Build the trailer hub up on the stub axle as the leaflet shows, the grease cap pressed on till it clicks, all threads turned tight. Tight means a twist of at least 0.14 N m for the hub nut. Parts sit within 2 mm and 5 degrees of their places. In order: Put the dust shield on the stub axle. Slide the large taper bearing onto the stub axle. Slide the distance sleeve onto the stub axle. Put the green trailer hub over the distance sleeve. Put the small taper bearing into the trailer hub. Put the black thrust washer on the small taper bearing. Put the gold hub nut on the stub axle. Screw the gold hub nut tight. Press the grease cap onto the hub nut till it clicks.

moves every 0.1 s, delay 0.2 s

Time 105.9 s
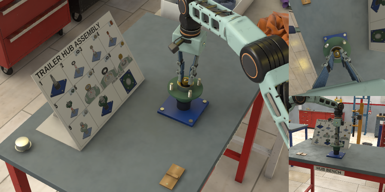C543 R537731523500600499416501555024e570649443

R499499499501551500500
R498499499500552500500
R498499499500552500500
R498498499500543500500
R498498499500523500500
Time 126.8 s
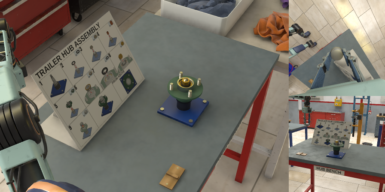C543 R410716466500600499440500580045e438642383

R501500500 B454475499
B449472500
B445470500
B443469499
B441468499
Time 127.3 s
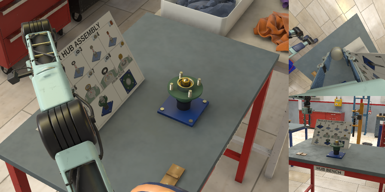C543 R438716464500600499440500580045e464642382

B441468500
B443469500
B447471499
B452474499
B458477500
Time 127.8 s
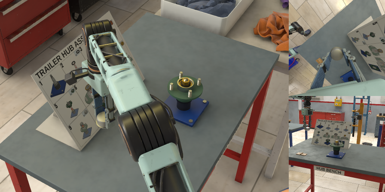C543 R475716463499600500441500580045e500642380

B465481500
B473485500
B482490500
B491495500
B498498500
